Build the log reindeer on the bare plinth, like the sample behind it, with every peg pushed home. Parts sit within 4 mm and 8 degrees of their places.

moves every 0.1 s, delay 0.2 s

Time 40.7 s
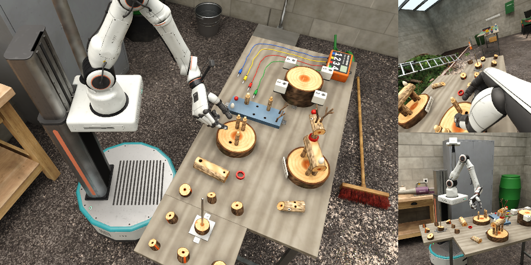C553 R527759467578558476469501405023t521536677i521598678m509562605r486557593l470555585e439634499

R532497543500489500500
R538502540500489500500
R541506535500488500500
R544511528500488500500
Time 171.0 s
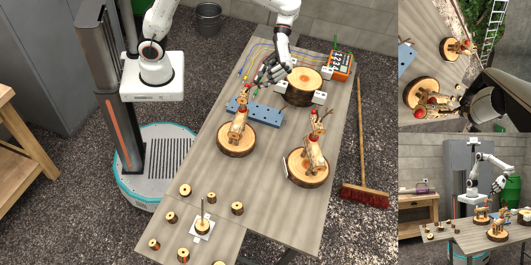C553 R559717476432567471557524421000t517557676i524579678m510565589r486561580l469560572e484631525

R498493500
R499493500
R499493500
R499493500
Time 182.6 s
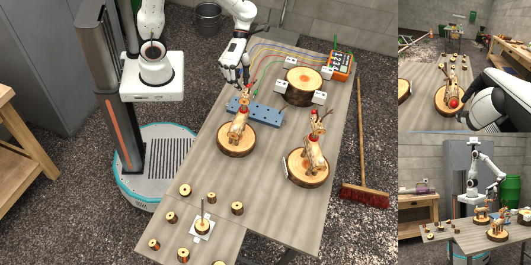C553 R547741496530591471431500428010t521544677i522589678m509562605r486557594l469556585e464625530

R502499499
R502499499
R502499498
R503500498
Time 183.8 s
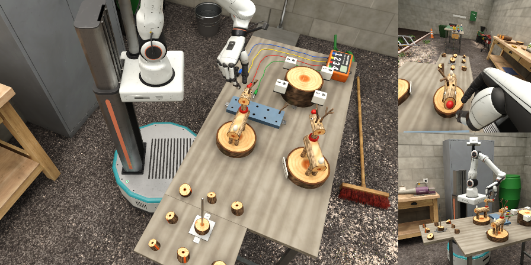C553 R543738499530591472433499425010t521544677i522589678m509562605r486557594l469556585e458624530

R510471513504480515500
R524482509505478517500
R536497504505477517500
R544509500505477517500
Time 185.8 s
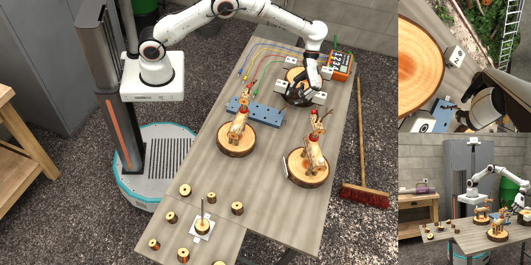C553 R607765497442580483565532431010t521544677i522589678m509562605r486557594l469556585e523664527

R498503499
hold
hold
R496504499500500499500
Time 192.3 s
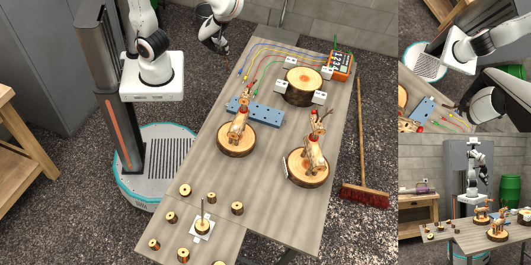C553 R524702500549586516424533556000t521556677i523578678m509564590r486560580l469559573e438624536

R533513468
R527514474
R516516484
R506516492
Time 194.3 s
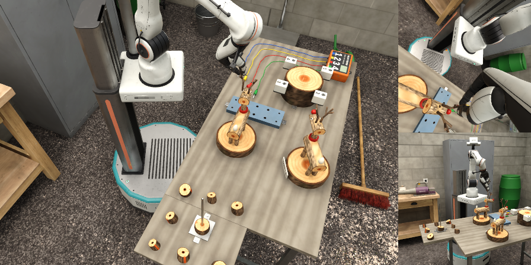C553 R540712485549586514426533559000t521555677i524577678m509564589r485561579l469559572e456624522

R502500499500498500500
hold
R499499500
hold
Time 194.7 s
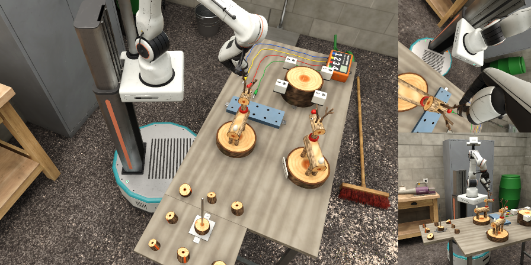C553 R541713484548586516424532556000t521555677i524577678m509564589r485561579l469559572e458624520

hold
R500502501
R499504501
R499505500
R499505499
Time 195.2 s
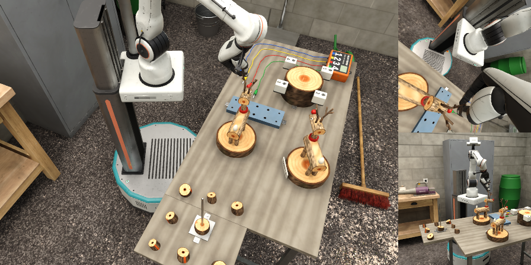C553 R542714484548586516424532556000t521555677i524577678m509564589r485561579l469559572e458624520

R499505500
R499505501
R499505501499500499500
R499505500498500499500
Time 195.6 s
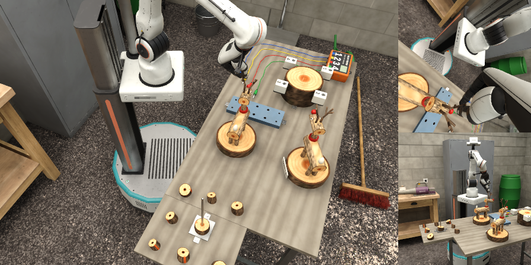C553 R541716484548586516424532557000t521555677i524577678m509564589r485561579l469559572e459624520

R499504500498500499500
R499504501
R498505501499500499500
R498505501498500499500
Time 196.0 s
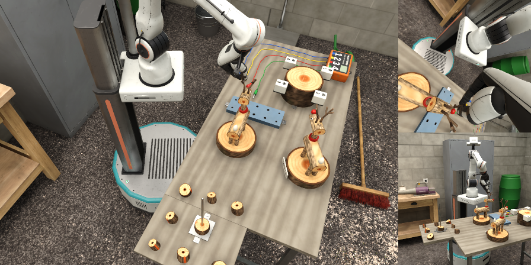C553 R541718484549586514424534556000t521555677i524577678m509564589r485561579l469559572e458624521

hold
hold
hold
Rt501507498i501493497
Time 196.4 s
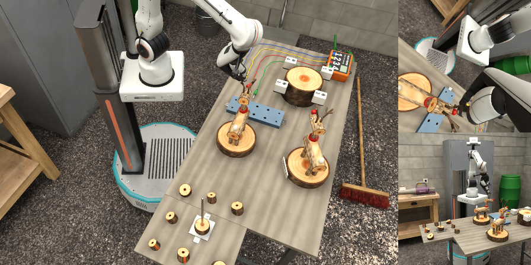C553 R541720484550586512425536555000t521555677i524577678m509564589r485561579l469559572e457624522

Rt500502499i500498499
Rt500499500i500501500
Rt500499500i500501500
Rt500498500i500502500
Rt500498500i500502500
Rt500495500i499506500m500499502r500499502l500499502
Rt500490500i498510500m500500503
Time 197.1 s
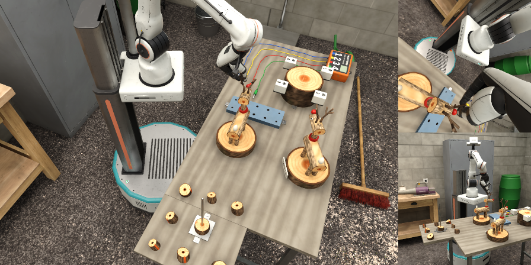C553 R541720484550586512425536555000t521553677i523579678m509564589r485561579l469559572e457624522

Rt500487500i498514500m500498509r500498509l501497507
Rt501487500i499514500m500499506r500498506l501499505
Rm499499509l502497505
Rm499500508r500498505l502498504
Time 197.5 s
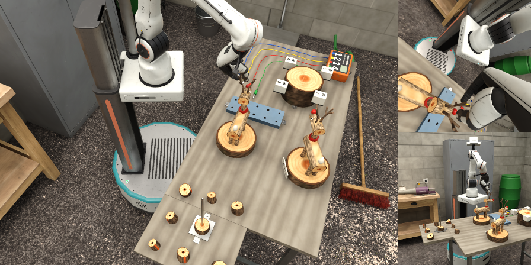C553 R541720484550586512425536555012t521543677i522589678m509563593r486559583l468557575e457624522

Rl501498504
Rr500500503
Rm500500502r500500503l500501502
Rr500501502
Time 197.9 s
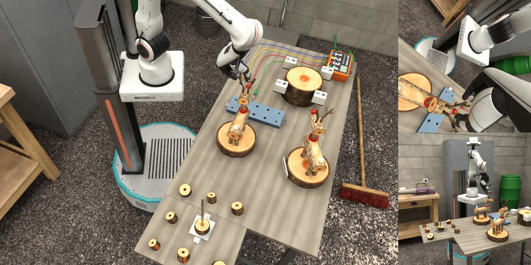C553 R541720484550586512425536555024t521535677i522599678m509562604r486556591l470554583e457624522

R499497499m500500501l501501501
R494490498
R489482498r500500501
R486480499499498500500
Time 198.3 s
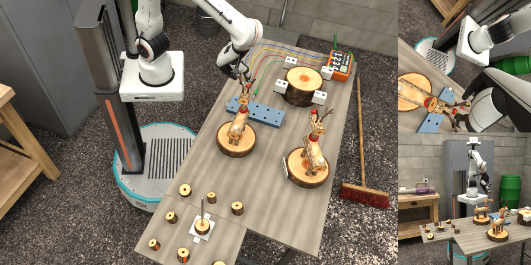C553 R540718484550586512425536555024t521535677i522599678m509562605r486557593l470555584e456624522

R485483500497495501500
R482490505493489502500
R479497510488482504500
R477500513485478505500
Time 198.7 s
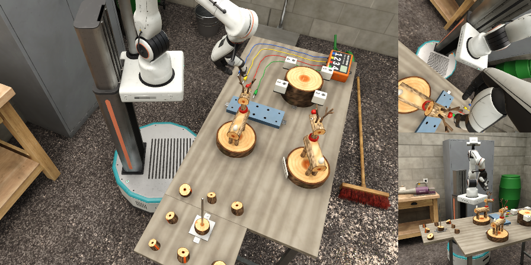C553 R533711484548587512420538546024t521535677i522599678m509562605r486557594l470555584e450623527

R478501514485477505500
R479504514485477505500
R481508513484477506500
R485513511484477506500
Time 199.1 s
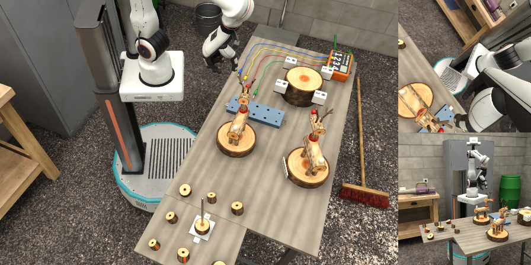C553 R523712490540592507408539508024t521535677i522599678m509562605r486557594l470555584e438624533

R490517510485477505500
R495521508485477505500
R500523505485477505500
R506523502485477505500
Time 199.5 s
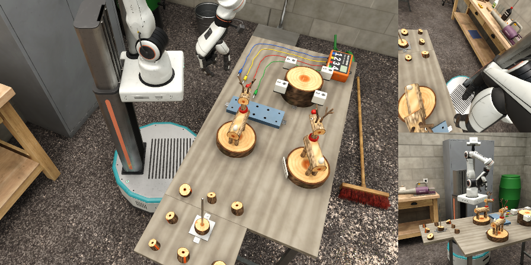C553 R518720493532595496410529467024t521535677i522599678m509562605r486557594l470555584e429625532

R511520500486477505500
R516518497486477505500
R519517495485477504500
R520516494485478503500
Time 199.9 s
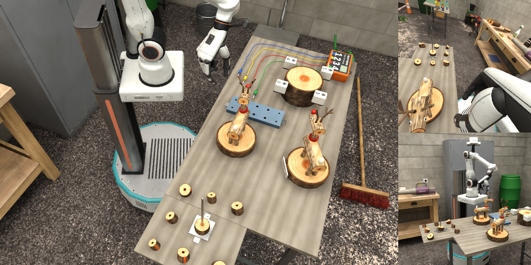C553 R523729493527595485426511433024t521535677i522599678m509562605r486557594l470555584e432625528

R520515494486479503500
R519513494489483503500
R518512493492488502500
R516509492496494500500
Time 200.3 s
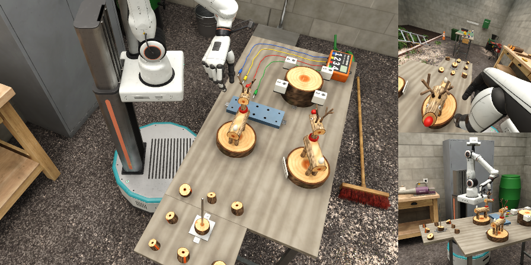C553 R531736490528593474450491414024t522535677i522599678m509562605r486557594l470555584e441623527

R514507492
R508503494500500499500
hold
hold
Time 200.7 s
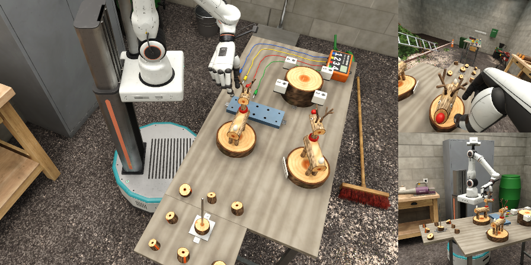C553 R537739487529592473455487411024t522535677i522599678m509562605r486557594l470555584e448623528

R499499500500500500500
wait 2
R500500499
R502501499499500500500
R504502499498500501500
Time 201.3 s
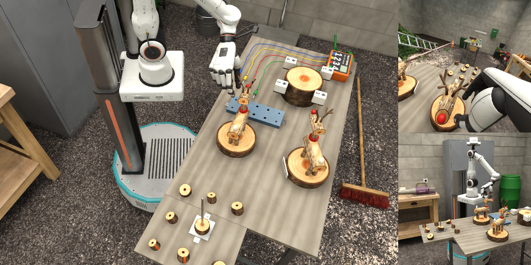C553 R537739487529592473456487411024t521535677i522599678m509562605r486557594l470555584e448623528

R505502499498501501500
R505501498
R504501498
R503500498500500500500
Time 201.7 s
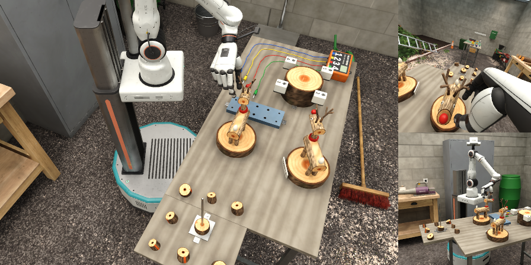C553 R539739486528591470455485412024t521535677i522599678m509562605r486557594l470555584e453623528

R502500499
R502500499
R503500498
R503500498
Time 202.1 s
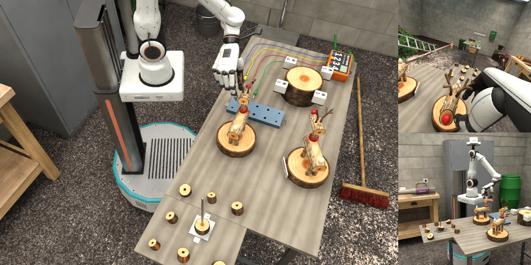C553 R541740486527591470455485412024t521535677i522599678m509562605r486557594l470555584e454623529

R502500498
R502499499
R503499499
R503499498
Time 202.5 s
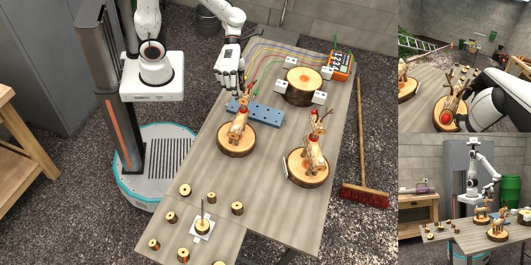C553 R542740485527591470455485412024t521535677i522599678m509562605r486557594l470555584e455623529

R503500498
R503500498
R502500499
hold
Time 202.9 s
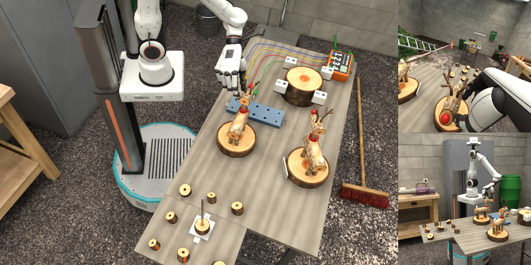C553 R543740485527591470455485412024t521535677i522599678m509562605r486557594l470555584e456624529

hold
R491495504t500505500i500497500
R482490508t500510500i500491500
R477481509500502498500t500514500i500488500
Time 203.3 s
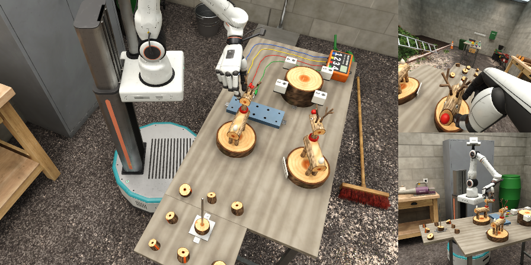C553 R544740484527591470455485412024t521535677i522599678m509562605r486557594l470555584e457624529

R476472507500503496500t500513500i501487500
R474463506499505494500t500501499i500493500
R472456506499506493500t500511496i501488496m500500498r500500498l500500499
R474453504500506493500t500503500i500497500m500501500r500500499l500500501
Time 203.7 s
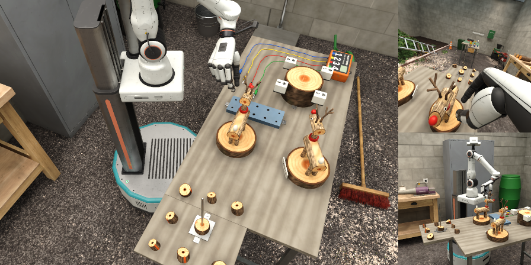C553 R535732488530590469453486413004t522549677i522587679m509562605r486557594l470555584e443623527

R478453500500507493500t500501501i500498501m500500501r500500501l500500501
R488455491499507493500t500497501i500502501m500500501r500500501
R500460483498507493500t501510497i502490497m500500498r500500498l501501498
R513480477498507493500t500501500i500499500m500500499r500500499l501500500
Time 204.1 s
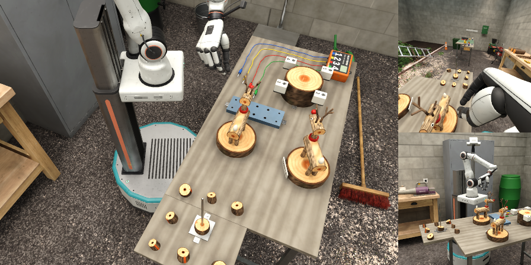C553 R524712490537586466444492418000t521553677i523581678m509562605r486557593l470555585e420628522

R525501475498507493500m500500501r500500501
R532517476497507493500t499497501l500500501
R534523479497506493500m500500501
R530523484498504494500
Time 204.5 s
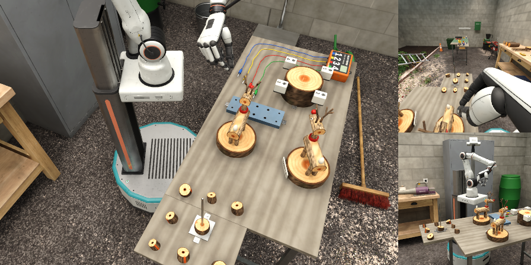C553 R530703479543581460435497424000t522554676i523579678m509562605r486557594l470555585e425626527

R525518490499502496500
R520513494
R516509497
R509505498
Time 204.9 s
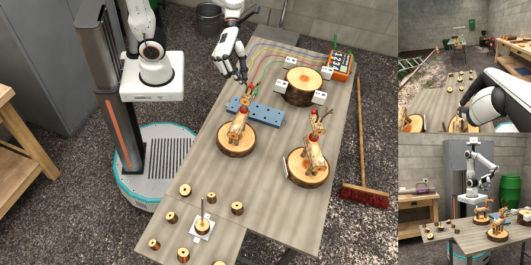C553 R543712473546577455431500428000t521554676i523579678m509562606r486557594l470556585e441623528

hold
hold
R499500500
hold
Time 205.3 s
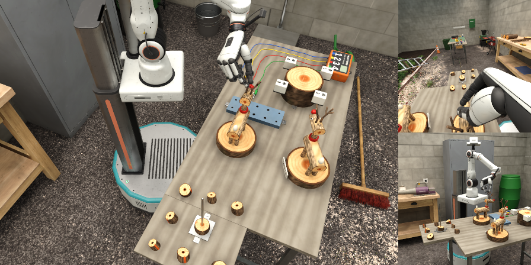C553 R546714473546577455431500428000t521554676i523579678m509562606r486557594l470556585e444623528

R502501500
R504503500
R504504500
R504504499
